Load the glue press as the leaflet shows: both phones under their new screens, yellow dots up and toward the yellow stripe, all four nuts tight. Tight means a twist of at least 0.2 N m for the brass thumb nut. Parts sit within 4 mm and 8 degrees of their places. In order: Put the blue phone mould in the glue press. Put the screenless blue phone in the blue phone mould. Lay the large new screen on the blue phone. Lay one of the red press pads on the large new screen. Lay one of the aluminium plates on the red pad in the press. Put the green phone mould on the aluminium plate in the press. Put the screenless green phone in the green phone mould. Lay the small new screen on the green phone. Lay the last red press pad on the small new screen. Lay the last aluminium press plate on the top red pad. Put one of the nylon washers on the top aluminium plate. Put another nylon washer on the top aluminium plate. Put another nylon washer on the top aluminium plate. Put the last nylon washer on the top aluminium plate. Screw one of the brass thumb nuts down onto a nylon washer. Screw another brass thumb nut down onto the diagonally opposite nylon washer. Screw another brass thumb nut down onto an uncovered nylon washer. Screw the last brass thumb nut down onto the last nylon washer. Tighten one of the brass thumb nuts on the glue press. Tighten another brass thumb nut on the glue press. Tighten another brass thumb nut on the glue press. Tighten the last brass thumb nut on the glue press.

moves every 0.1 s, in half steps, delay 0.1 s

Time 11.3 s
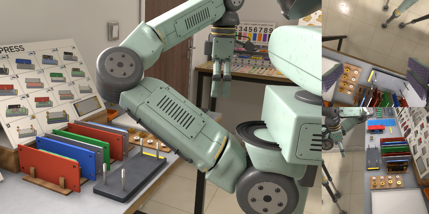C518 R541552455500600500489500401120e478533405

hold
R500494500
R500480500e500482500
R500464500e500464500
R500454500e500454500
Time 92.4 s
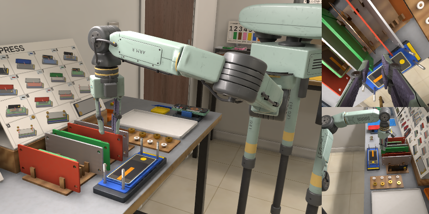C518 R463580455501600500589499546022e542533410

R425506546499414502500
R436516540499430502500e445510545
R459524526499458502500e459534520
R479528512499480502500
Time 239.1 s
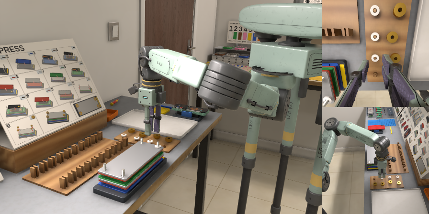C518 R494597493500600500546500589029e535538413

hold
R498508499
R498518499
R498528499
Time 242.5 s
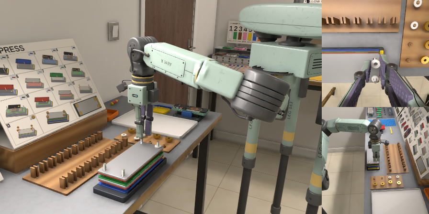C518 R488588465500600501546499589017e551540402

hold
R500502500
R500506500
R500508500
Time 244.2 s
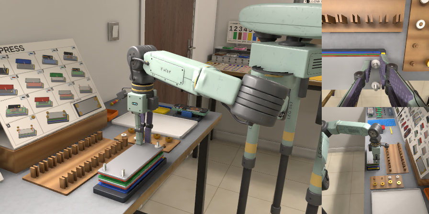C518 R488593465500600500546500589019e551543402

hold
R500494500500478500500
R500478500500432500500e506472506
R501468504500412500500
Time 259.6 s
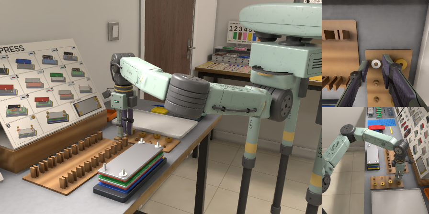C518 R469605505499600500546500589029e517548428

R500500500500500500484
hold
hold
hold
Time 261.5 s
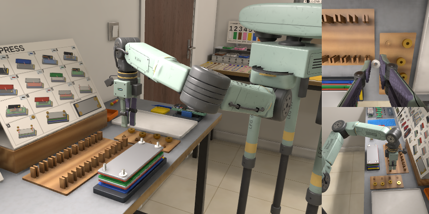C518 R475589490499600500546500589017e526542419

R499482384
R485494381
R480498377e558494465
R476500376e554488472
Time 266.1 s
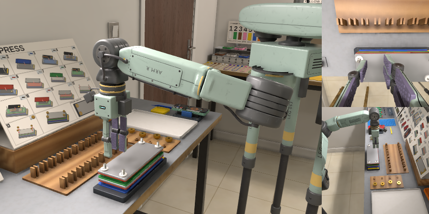C518 R472586435500600500546500589035e554543400

R558498604
R556500603
R556500603
R557502606
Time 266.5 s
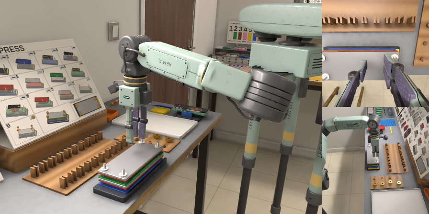C518 R483586454499600500546501589035e554539401

R558504602
R561512601
R562522597e463490523
R563530593e457494528
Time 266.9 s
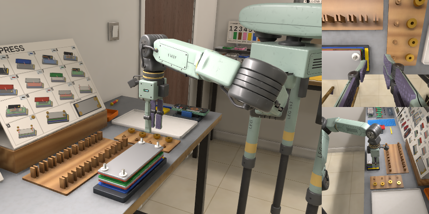C518 R497587478499600500546501589035e549535405

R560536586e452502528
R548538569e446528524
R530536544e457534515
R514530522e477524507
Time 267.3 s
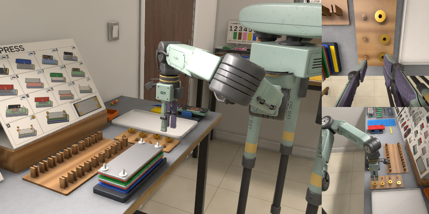C518 R509594496499600500546501589035e539536411

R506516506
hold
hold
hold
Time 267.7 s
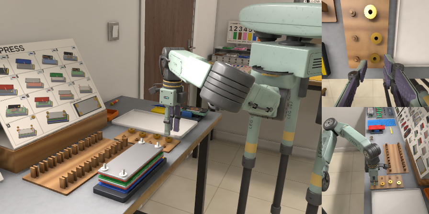C518 R511598499500600500546500589035e536538412

hold
R496500494500516500500
R491500489500536500500
R486500480500558500500
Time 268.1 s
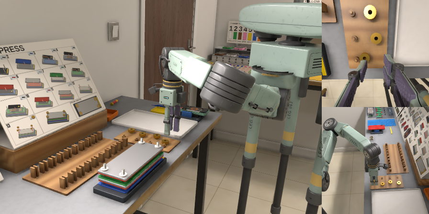C518 R511598498500600500547500588035e537539411

R482500477500570500500
R484500480500564500500
R488500485498548499500
R494500492497526501500
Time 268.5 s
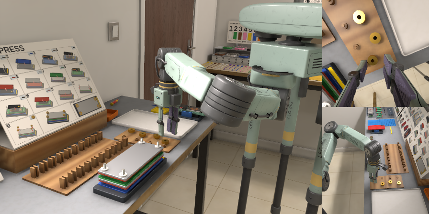C518 R507598494500600501582499557035e537546409

hold
R501500498500502500500
hold
hold
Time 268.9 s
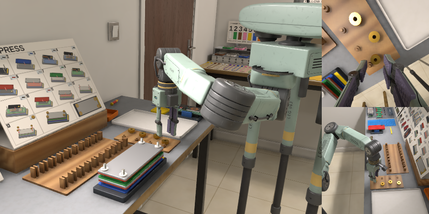C518 R507598493500600500588500547035e537547408

R500510500
R500522500
R500532500
R499532502
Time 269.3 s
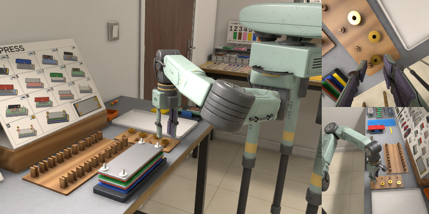C518 R507600493500600500588500547035e537549408

R499526502
R500516500
R500508500
hold
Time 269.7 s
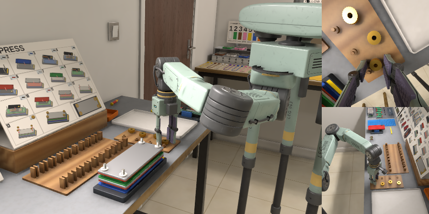C518 R507606493500600500588500547035e536551408

hold
R500500500500500500478
hold
hold
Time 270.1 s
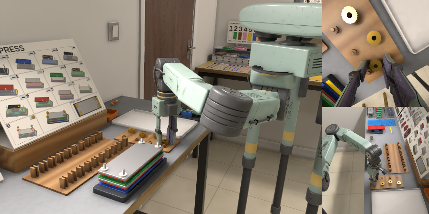C518 R507606493500600500588500547030e536551408

hold
hold
hold
hold
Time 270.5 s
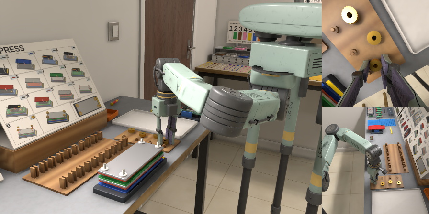C518 R507606493500600500588500547024e536551408

hold
R501486498500494500500
R499472496500484500500e507486498
R498458489500456500500e516472495
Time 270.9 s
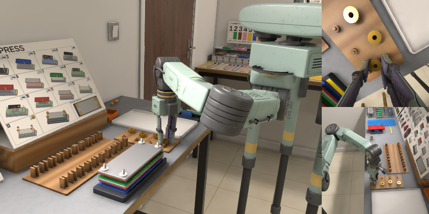C518 R507604493500600500587500550024e537551408

R498456482500428500500e525460494
R496454475500406500500e537450491
R495458471500396500500
R494466468500394500500
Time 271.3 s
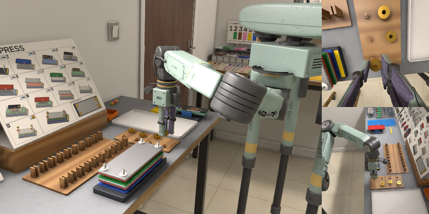C518 R506595489500600500548500588024e542543407

R491472465500394500500
R488478460500392500500e537480489
R488482456501392498500e534494486
R486484455501392498500e526506486
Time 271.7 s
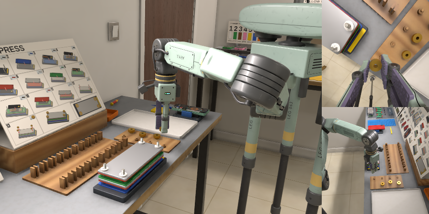C518 R504589481500600500472499596024e552533405

R488484456498394499500e531492489
R490486454498392499500e531496489
R493488453498392499500e533496490
R493494453500392500500e537494489
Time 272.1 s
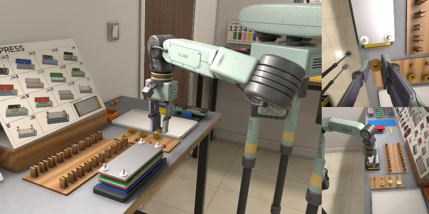C518 R502586473500600500417500556024e558533402

R495498452500394500500e533500490
R498502455500402500500e534496493
R498506461498412499500e532484498
R498508474498440499500
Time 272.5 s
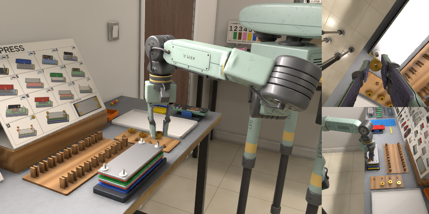C518 R501586461500600500403500475024e566533400

R500508487500472500500
R499508496500490500500
hold
hold
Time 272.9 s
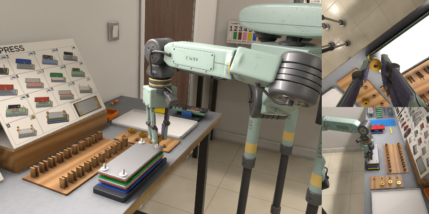C518 R501588459500600500410500456024e569531400

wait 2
R500502500
R500506500
R500510500
R500510500
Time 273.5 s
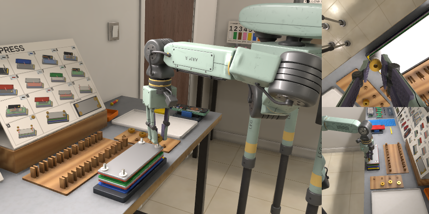C518 R500588459500600500410500456024e569531400

R500510500
R500510500
R500508500
hold
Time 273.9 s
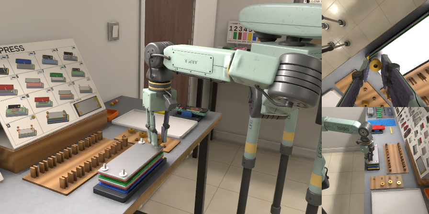C518 R500590459500600500410500456024e568531400

hold
R501500498500548500504
R501500498500598500500
R501500498500620500500e483558482
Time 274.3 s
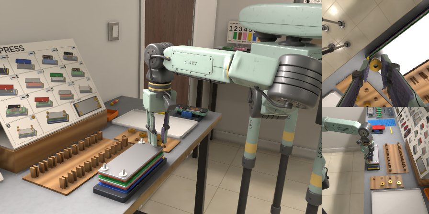C518 R500591459500600500409500459024e568533399

R501500498500624500500
R501500498500622500500
R501500498500622500500e495518496
R501500498500624500500e499510497
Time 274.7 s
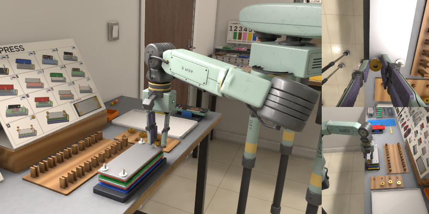C518 R500591459500600500414500552024e564544397

R501500498500620500500e503500499
R501500498500624500500e502496501
R500500500500622500500e504494499
R500500500500624500500e503500499
